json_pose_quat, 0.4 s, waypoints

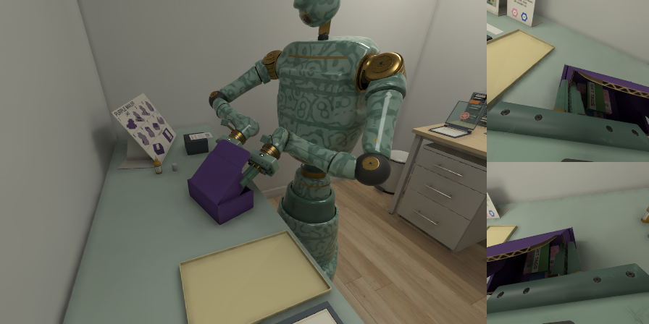R 502 -104 916, 89 4 -46, 4 -100 -1, 2. L 495 78 916, 89 5 -46, 6 -100 1, 3. Base. Camera 863 581 1314, -53 -71 -46, -80 60 -1
{"right": {"position": [0.502, -0.104, 0.916], "rotation": [0.015, -0.854, -0.014, -0.520], "gripper": 0.002}, "left": {"position": [0.495, 0.078, 0.916], "rotation": [0.013, -0.854, -0.027, -0.520], "gripper": 0.003}, "base": [0.000, 0.000, 0.000]}

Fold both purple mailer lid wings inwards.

{"right": {"position": [0.502, -0.104, 0.917], "rotation": [0.011, -0.856, -0.031, -0.516], "gripper": 0.030}, "left": {"position": [0.497, 0.079, 0.920], "rotation": [0.020, -0.858, -0.012, -0.513], "gripper": 0.031}, "base": [0.000, 0.000, 0.001]}
